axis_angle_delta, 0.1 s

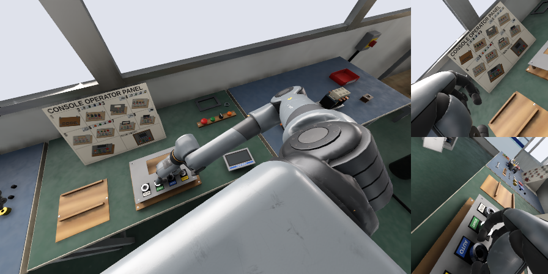R 368 -18 58, 1 0 -100, 20 98 1, 19, tips 17 22 107, 26 71 109, 6 44 75, -13 40 67. L 420 393 291, 0 0 -100, -91 42 0, 19, tips 18 -21 108, 26 -70 109, 6 -44 75, -13 -40 67. Base. Head -33 57. Camera 109 -37 714, 45 -29 -84, -54 -84 0

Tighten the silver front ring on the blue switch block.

right position: 0.1 0.1 0.1; rotation: 0.03 0.04 1.00 16.3; gripper: 1.9; thumb: 0.0 -0.1 0.0; index: 0.0 0.0 0.0; middle: 0.0 0.0 0.0; ring: 0.0 0.0 0.0
left position: 0.0 0.0 0.0; gripper: 1.9; thumb: 0.1 0.0 0.0; index: 0.0 0.0 0.0; middle: 0.0 0.0 0.0; ring: 0.0 0.0 0.0
base: 0.0 0.0 0.0
head: 0.1 0.0
